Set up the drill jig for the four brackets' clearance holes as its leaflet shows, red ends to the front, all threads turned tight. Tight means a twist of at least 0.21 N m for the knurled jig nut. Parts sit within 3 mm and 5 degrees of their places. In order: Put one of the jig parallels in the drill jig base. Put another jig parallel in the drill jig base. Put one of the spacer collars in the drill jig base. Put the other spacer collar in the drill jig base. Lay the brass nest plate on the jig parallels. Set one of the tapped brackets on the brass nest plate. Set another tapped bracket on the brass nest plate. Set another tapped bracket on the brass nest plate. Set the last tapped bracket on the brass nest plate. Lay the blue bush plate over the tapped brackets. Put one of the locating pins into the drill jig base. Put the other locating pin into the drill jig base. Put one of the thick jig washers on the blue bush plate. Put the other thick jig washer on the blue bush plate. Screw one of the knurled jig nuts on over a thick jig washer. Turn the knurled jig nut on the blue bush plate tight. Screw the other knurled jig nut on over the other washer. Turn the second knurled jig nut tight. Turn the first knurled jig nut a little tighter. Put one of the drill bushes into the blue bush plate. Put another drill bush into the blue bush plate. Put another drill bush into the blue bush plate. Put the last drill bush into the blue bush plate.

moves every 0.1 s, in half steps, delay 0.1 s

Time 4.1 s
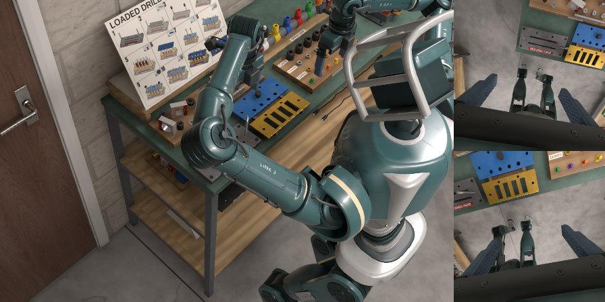C552 R585753526500600499570501572110e657710548 L516734471500600499569500572110e499687399

hold
B502502503
B508508509
B516517517
B524524525
B528529531
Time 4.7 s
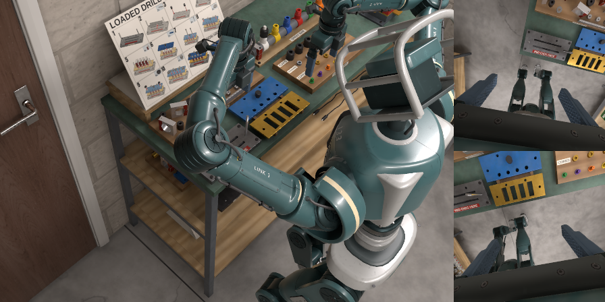C552 R575753525499600499567501574110e648710549 L509734467500600499566501575110e494687396

B530531533
B529531533
B527528530
B521523524
B515515516
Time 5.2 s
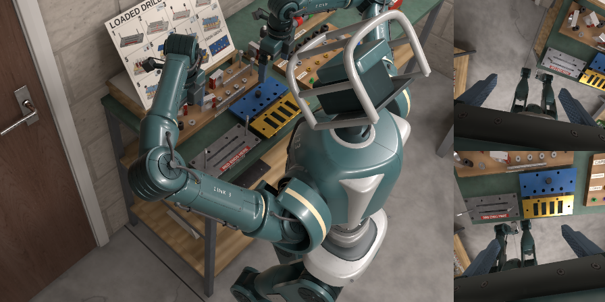C552 R540753519500600499557500582110e611710551 L481734453500600499557500582110e476687381

B506507507
hold
hold
hold
hold
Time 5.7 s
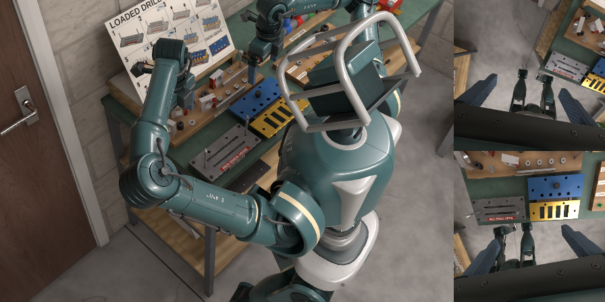C552 R536753517500600499556501583110e602710551 L478734450500600499555500583110e472687376

hold
hold
R497506506500506500500 L496506481500498500500
R491512513500516500500 L490514461500494500500
R486518519500524500500 L482524438500490500500
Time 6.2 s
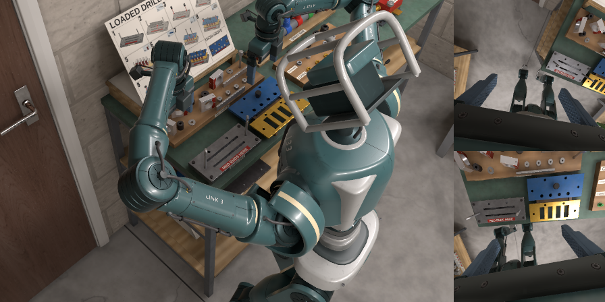C552 R535754518500600499559501581110e602710551 L477735448500600499554501584110e472687375

R482524522500530500460 L478530419500488500500
R481526528500534500460 L477534409500486500500e503536408
R481526528500536500460 L475534407500486500500e509540408
R479528528500536500460 L475534407500486500500e511552411
R479528530502536500460 L475534407498486500500e517556411
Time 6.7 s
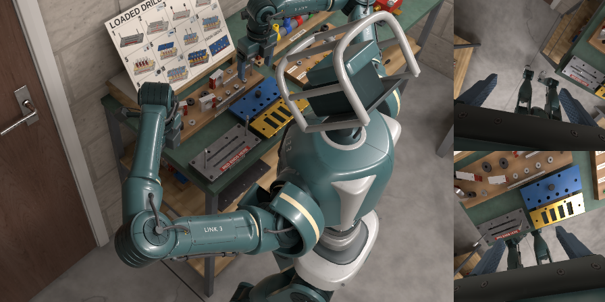C552 R530760525500600499580501559086e600712552 L471744425500600500544500590110e472696353

R479528530502536500460 L476536405498486500500
R479526528500536500460 L477538409498486500500
R481528528500536500460 L477546411500486500500
R481528528500536500461 L477552415500486500500
R481530528500536500500 L480562422498486500500
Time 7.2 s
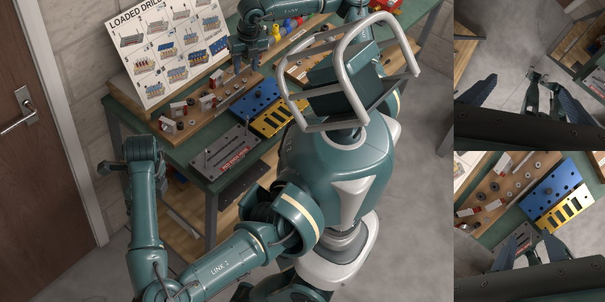C552 R524768533500600499596500528041e597715552 L465755400500600501532499595110e479716330

R481530526502536500500e488502501 L483572434498486502500
R481534526502536500500e488504501 L487576450498488502500
R483534524500536502500e488508501 L491574467498490500500
R486536523500536500500 L496556483500492500500
R486536521502534500500 L499536494500494500500
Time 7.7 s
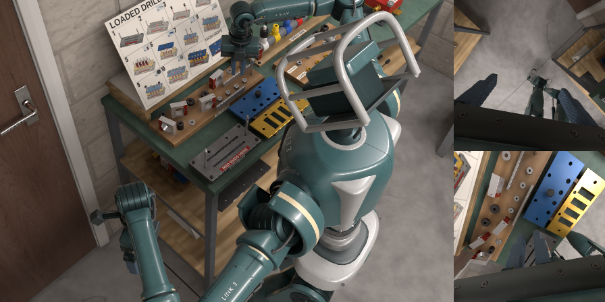C552 R519777540500600499600500494015e593717552 L462774386500600500521500598110e489734319

R488540517500534500500 L498518498
R488540515500536502500
R491542513502536502500
R491542511500536500500
R493542509500536500500
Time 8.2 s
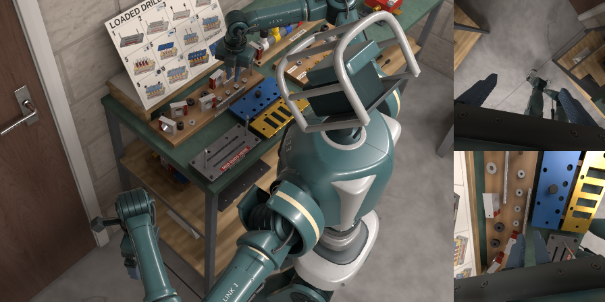C552 R516788544500600500592500461015e590720553 L462778385500600500519500598110e491736318

R495542508500534500500
R497540506500532500500
R498536504502530500500e490504499
R498526502502522500500e494502499
R498516500500512502500
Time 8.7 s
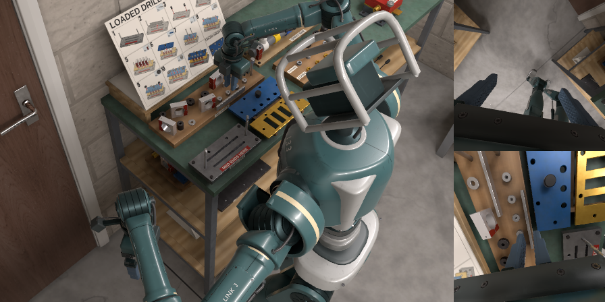C552 R515799546500600500576500435015e587724553 L462777385500600500519500598110e491736318

R500508500500506500500
R502502500500502500500
hold
hold
R500510502
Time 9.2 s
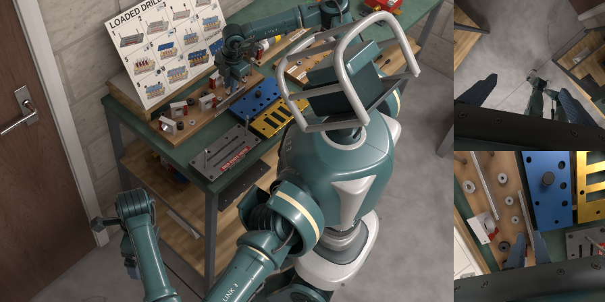C552 R515800546500600500573500432015e587725553 L462777385500600500519500598110e491736318

R500522504500500502500
R502534504
R502542502
R500542500
R498536500
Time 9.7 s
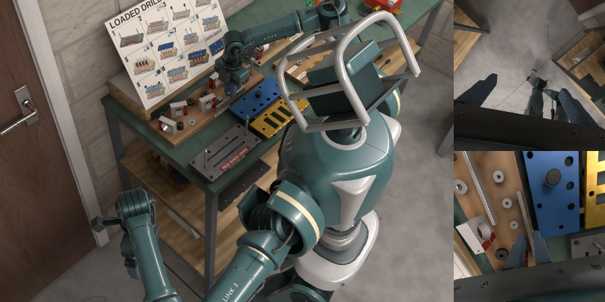C552 R515808546499600500573500432015e586728553 L462777385500600500519500598110e491736318

R498526502
R500516500
R500506500
hold
R500500500500500500484
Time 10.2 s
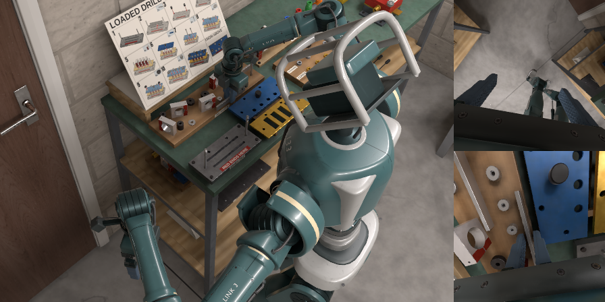C552 R515813546499600500573501432015e585730553 L462777385500600500519500598110e491736318

hold
hold
hold
hold
hold
R500480498
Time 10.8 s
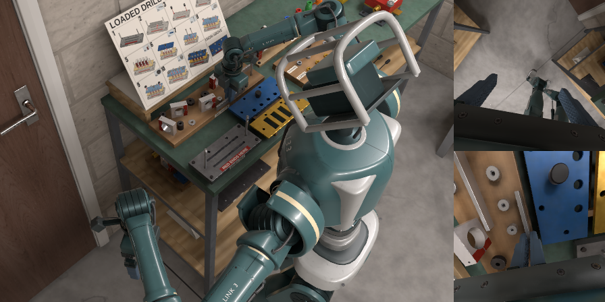C552 R515813546499600500573501432005e585730553 L462777385500600500519500598110e491736318

R499460490
R494450463
R491452433e484470494
R487466412 L500500500
R488484404
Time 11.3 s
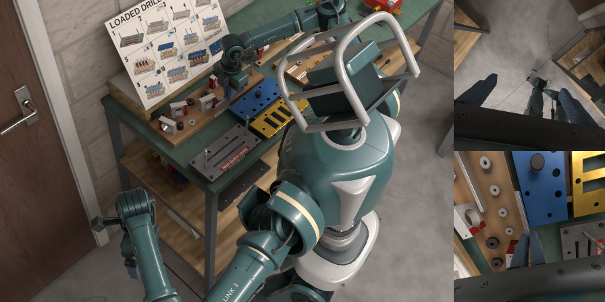C552 R513803536499600500573501432005e584726553 L462778386500600500519500598110e491736318

R486494400
R484498400
R484502400500500498500
R486506400
R487514410
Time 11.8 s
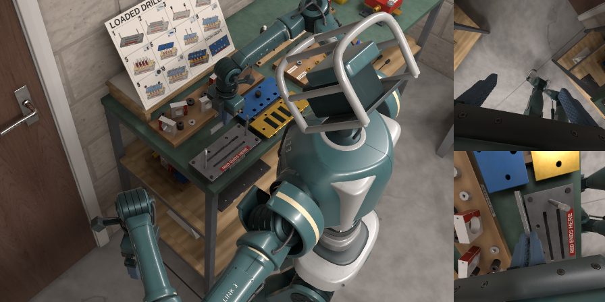C552 R510802508500600500573500432005e571724549 L462777386500600500519500598110e491736318

R488522424
R493524453e460508480
R496522478
R499516492
hold
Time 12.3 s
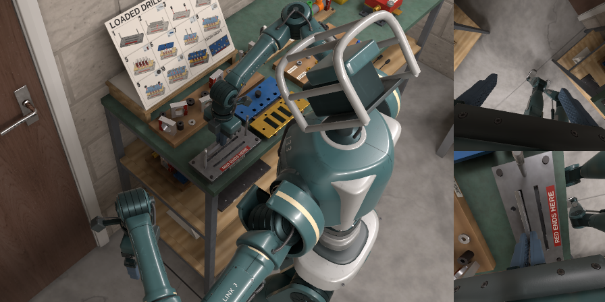C552 R508808494500600500573500432005e559726543 L462777385500600500519500598110e491735318

hold
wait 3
R500502502
R500508502
R502512502
R502510502
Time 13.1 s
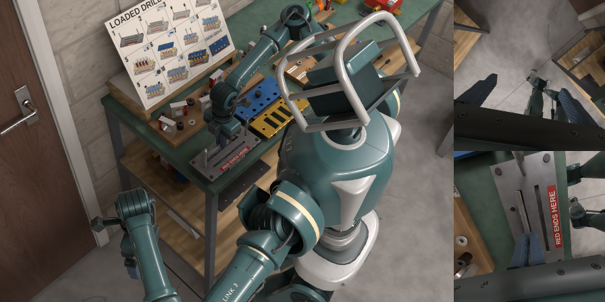C552 R508809494500600500573500432005e559727543 L462777386500600500519500598110e491736318

R500510502
R500510500498500502500
R500510500
R502510500
R500510500
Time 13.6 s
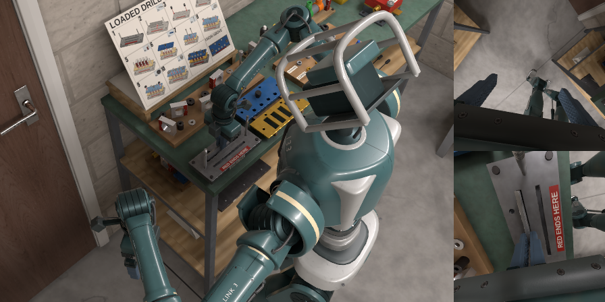C552 R508812494499600499573499432005e559729543 L462777386500600500519500598110e491736318

R500510500
R500510500
R500510500
R500510500
R500510500
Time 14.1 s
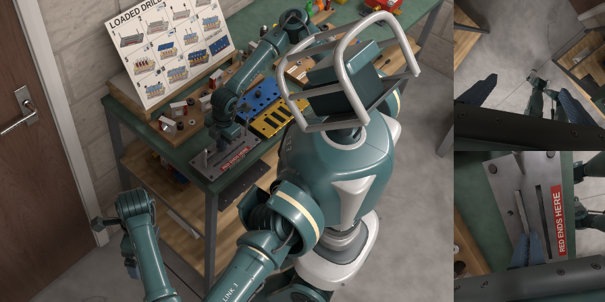C552 R508815494500600499573499432005e559730543 L462777386500600500519500598110e491736318

hold
hold
hold
R500500500500500500510
R500500500500500500508
hold
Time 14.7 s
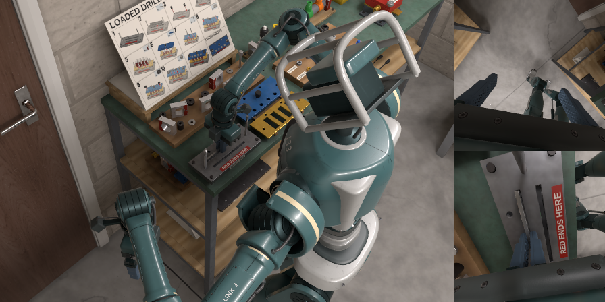C552 R508816494500600499573499432010e558731543 L462777385500600500519500598110e491736318

hold
R500490500
R500470500
R501446506
R504426519
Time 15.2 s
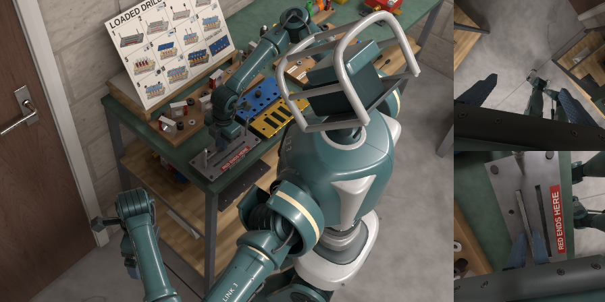C552 R508812494499600499573500432013e559730543 L462777385500600500519500598110e491736318

R507416533
R511420551e551456517
R513434570500500500505e556466518
R516452582e564482521
R517466592e562492518
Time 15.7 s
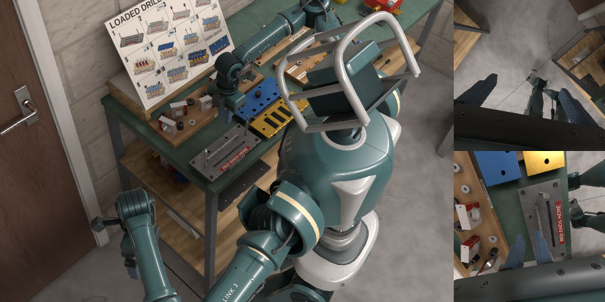C552 R511792508499600499573500432018e571719548 L462777385500600500519500598110e491736318

R518478596
R518488596
R518494600
R518498598
R518502598
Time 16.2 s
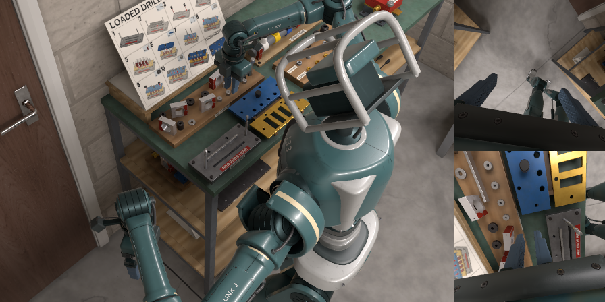C552 R515787535499600499573500432018e587720552 L462777385500600500519500598110e491736318

R518506598
R518510598e518504502
R516518596
R515528592
R514544580
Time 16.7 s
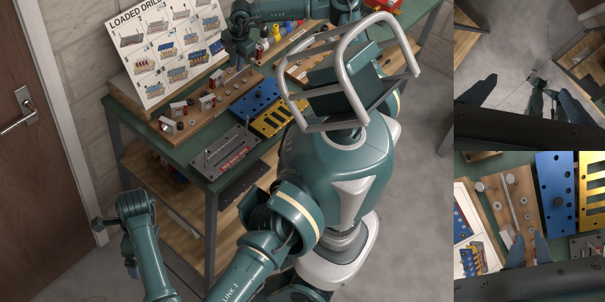C552 R519791562499600499573500432018e593722553 L462777385500600500519500598110e491736318

R512554564
R506554539
R502542518502500500500
R499526506
hold
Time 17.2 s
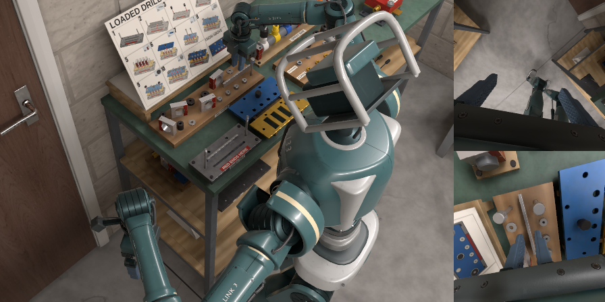C552 R521803574499600500573500432018e591728554 L462777386500600500519500598110e491736318

hold
hold
hold
R500512502
R498524504498500498500
R498536502
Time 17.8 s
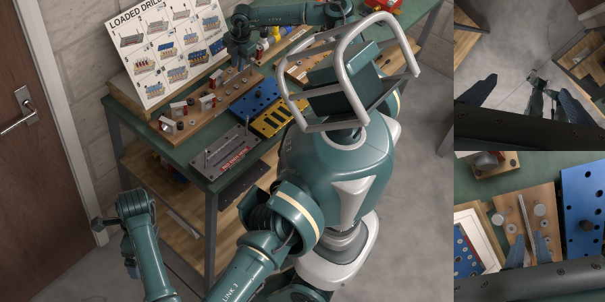C552 R521805575499600500573501432018e591729554 L462777385500600500519500598110e491736318

R500540500
R500530500
R500518500
hold
hold
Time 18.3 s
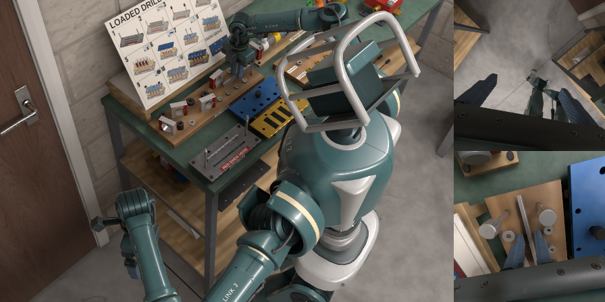C552 R521813575500600499573499432018e588733554 L462777386500600500519500598110e491736318

R500500500500500500482
hold
hold
hold
hold
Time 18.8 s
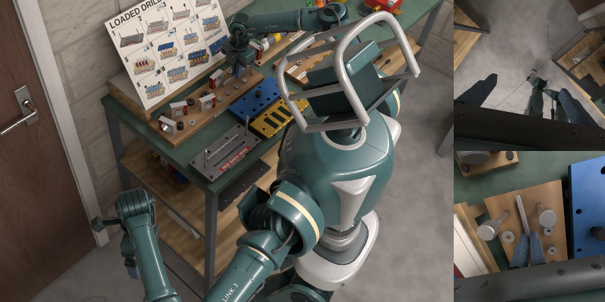C552 R521813575500600499573499432005e588733554 L462777385500600500519500598110e491736318

hold
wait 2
R500480500
R500458498
R502430496
R503410492e518462500
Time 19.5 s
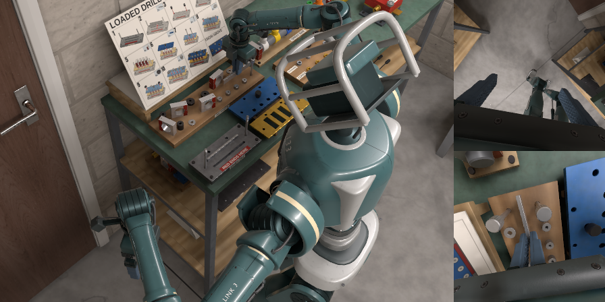C552 R521807575500600499573499432005e589731554 L462777386500600500519500598110e491736318

R504400484e522458498
R507402473e520462498
R512410457e528466497
R518424442e530474497
R522448424e532482497
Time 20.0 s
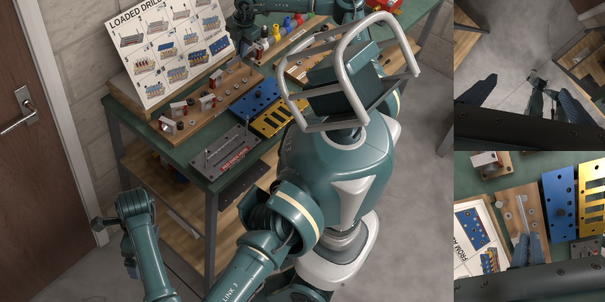C552 R523782567500600500573500432005e596721553 L462777386500600500519500598110e491736318

R523472412e532488497
R522488404e528492497
R516498399
R508502398
R500502398
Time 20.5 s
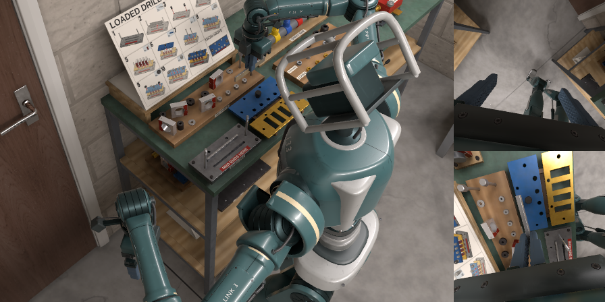C552 R529776542500600500573500432005e604718553 L462777386500600500519500598110e491736318

R490500398
R482500400
R472500401500500502500e436478493
R466502404e421474486
R461512408e415480483
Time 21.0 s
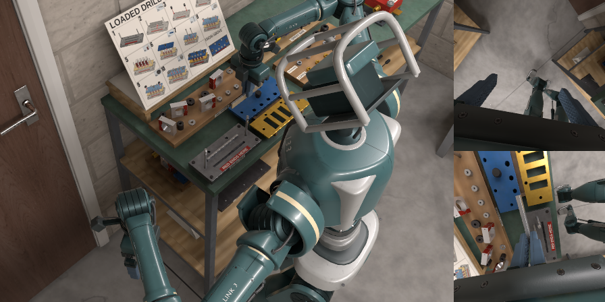C552 R525776514500600499573500432005e593714552 L462777386500600500519500598110e491736318

R459526413e412490479
R463548428
R470572443
R478588460
R485594472
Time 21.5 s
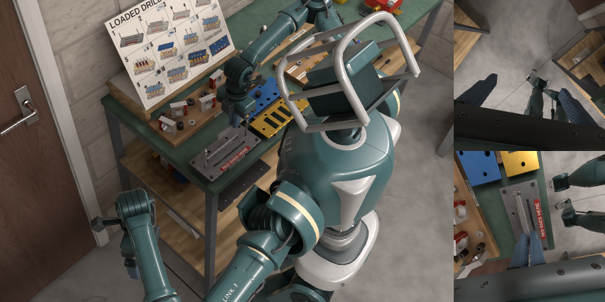C552 R516789494500600499573499432005e570714546 L462777385500600500519500598110e491736318

R491590485
R497582494
R498560498e481526492
R498536498e490514497
R500516500e498508500
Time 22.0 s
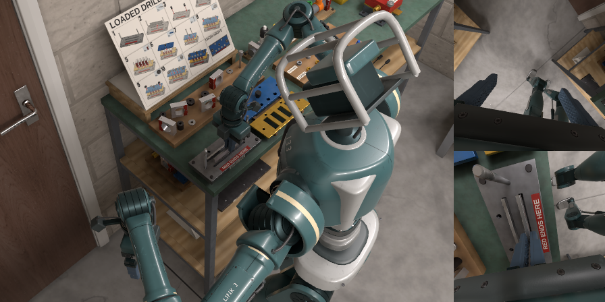C552 R515810490500600499573499432005e560725544 L462777386500600500519500598110e491736318

hold
hold
hold
hold
R500502500
R500506500
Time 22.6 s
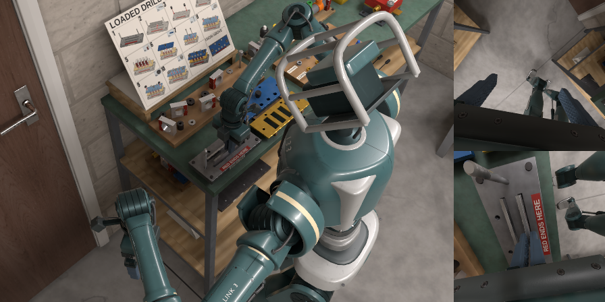C552 R515811490500600499573499432005e560726544 L462777385500600500519500598110e491736318

R500510500
R500508500
R500508500
R500508500
R500508500
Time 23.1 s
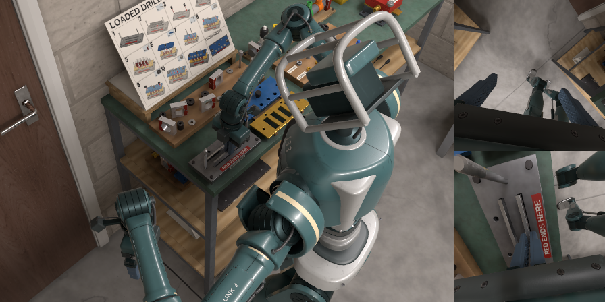C552 R515814490500600499573499432005e560728543 L462777385500600500519500598110e491736318

R500508500
R500510500
R500508500
R500504500
hold
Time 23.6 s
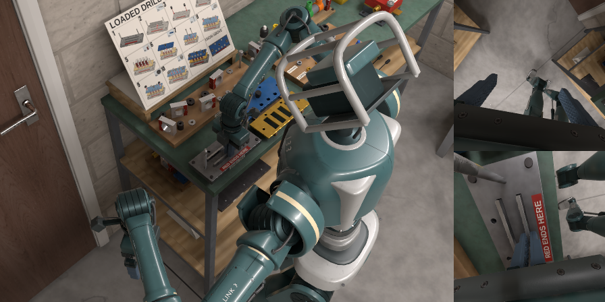C552 R515816490500600499573499432005e559729543 L462777386500600500519500598110e491736318

hold
R500500500500500500510
R500500500500500500508
hold
hold
R500490500
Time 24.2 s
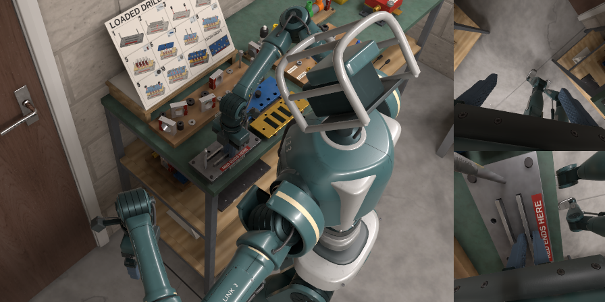C552 R515816490500600499573499432013e559729543 L462777385500600500519500598110e491736318

R500470500
R493448505
R480428514
R459426526500500500521
R440440540
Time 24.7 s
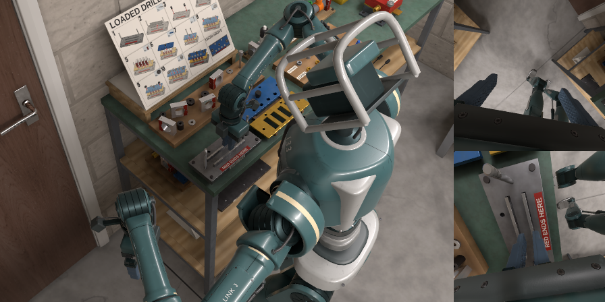C552 R513806492500600499573499432013e561724544 L462777385500600500519500598110e491736318

R425460549
R418480552e472496483
R414494554e464502478
R414502556
R418510552500500500500
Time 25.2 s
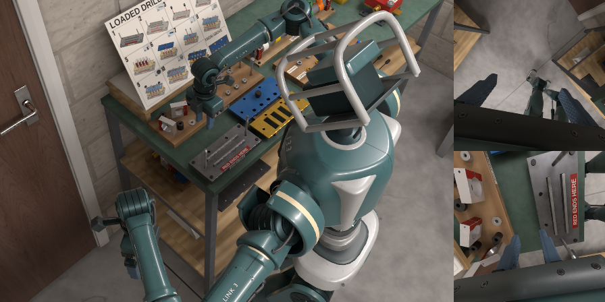C552 R492796504500600499573499432034e556721540 L462777385500600500519500598110e491736318

R427518547
R446524535
R470528519
R487522507
hold
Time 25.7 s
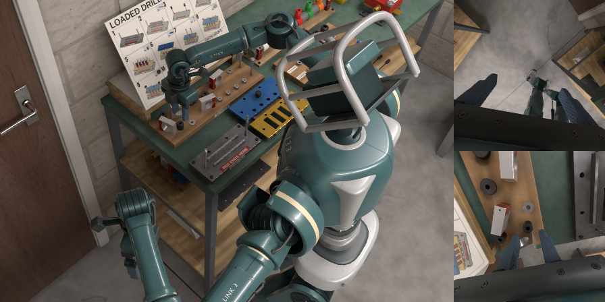C552 R475801515500600499573499432034e546728533 L462777385500600500519500598110e491736318

R500502502
R500502500
hold
R500508500
R502520500502500500500
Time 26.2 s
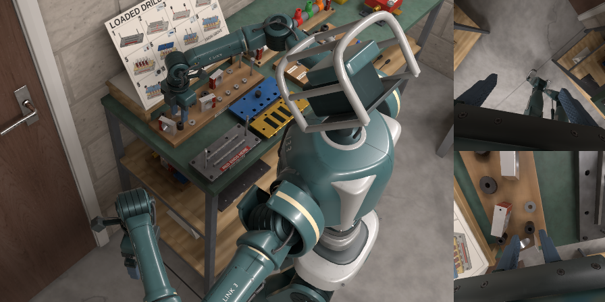C552 R475803515500600499573499432034e546729533 L462777385500600500519500598110e491736318

R502532500
R500540498
R498538500
R500528500
R500514500
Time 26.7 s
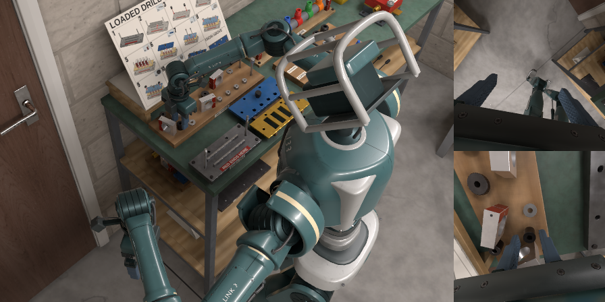C552 R475812515500600500573500432034e545733532 L462777385500600500519500598110e491736318

hold
hold
R500500500500500500478
hold
hold
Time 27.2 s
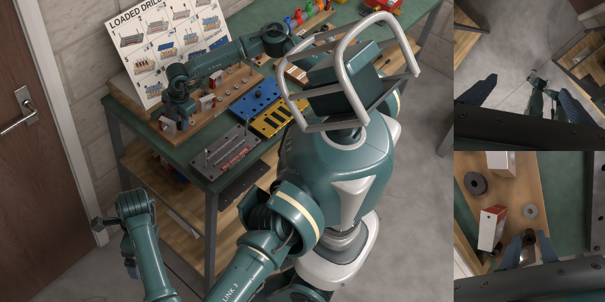C552 R475813515500600500573500432025e545734532 L462777385500600500519500598110e491736318

hold
hold
hold
R500482500
R500458500
R502432496
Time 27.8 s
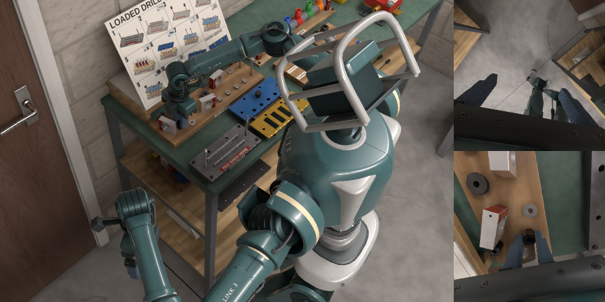C552 R475810515500600500573500432021e545733532 L462777386500600500519500598110e491736318

R507416491
R510410481
R515412469
R525422454e514448501
R534440439
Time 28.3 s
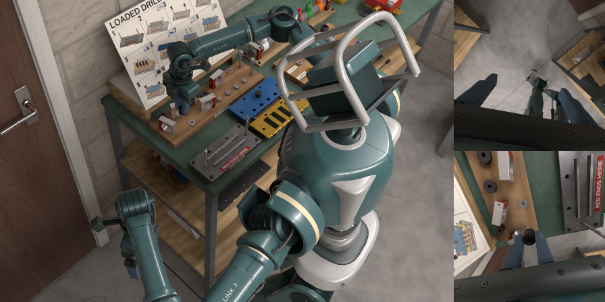C552 R478787510499600500573500432021e548722534 L462777386500600500519500598110e491736318

R540464426
R543484418
R545498414
R545506416
R540514424
